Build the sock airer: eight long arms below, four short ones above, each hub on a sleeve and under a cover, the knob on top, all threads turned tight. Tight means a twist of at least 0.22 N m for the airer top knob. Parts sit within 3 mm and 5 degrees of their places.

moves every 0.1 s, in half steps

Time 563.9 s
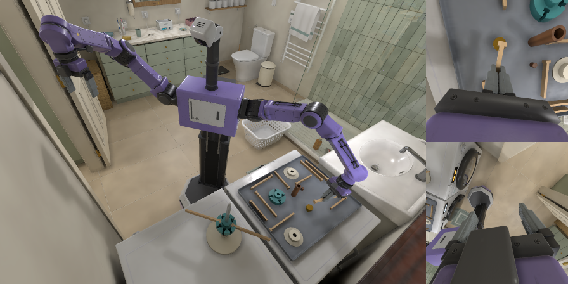C545 R377611429500600500404500528094e398598496 L649733384470595492474500597007e612628426

R493502504 B500500440
L495498498 B500500438
B500500443
B500500454
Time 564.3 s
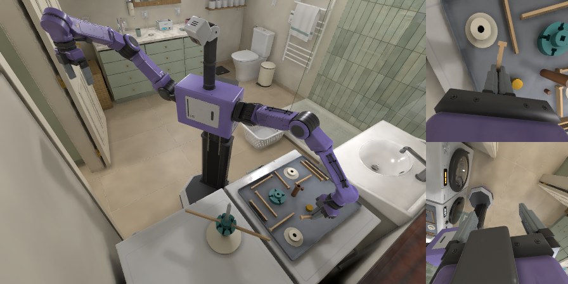C545 R365611453500600500411501545094e398598515 L625733361469595498492500600007e596628408

R504498500 L503500501 B500500471
L505500502
R504498496
L505502502498500501500
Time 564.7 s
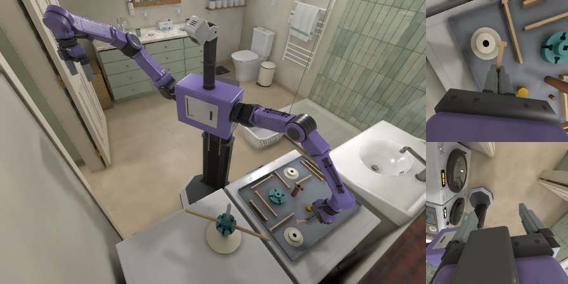C545 R364611457500600500412500548094e399598521 L621733357469595499495500600007e591628404

hold
hold
L498498501
hold
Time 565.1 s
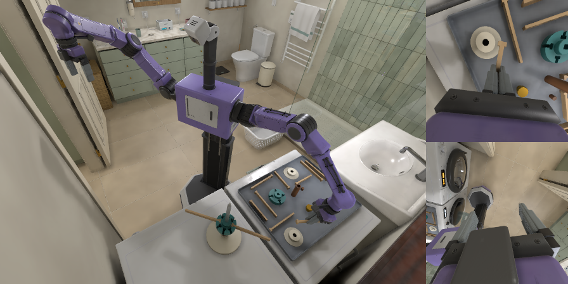C545 R364611457500600500412500548094e399598520 L621733357469595498495500600007e592628404

hold
hold
L495494494500506500500
L487486487500516500500
L473470473500532500500
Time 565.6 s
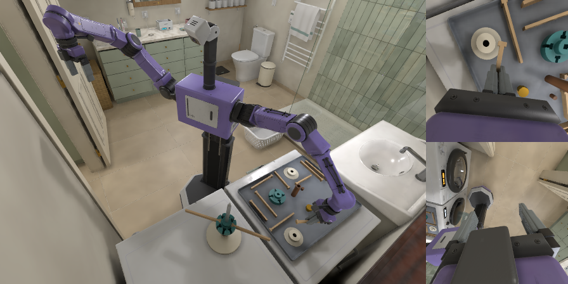C545 R364611457500600500412500548094e399598520 L621732356469595499498501600007e591628404

L459456458500550500500
L437440442501572502500
L419428429501592502500
L401422420501608502500
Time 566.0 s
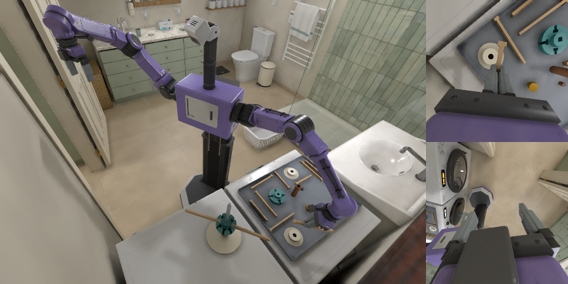C545 R364611457500600500412500548094e399598520 L612724349470595509531501595007e587627401

L389420417501618502500
L379422420501622502500
L370426425503624501500
L363434433503622501500
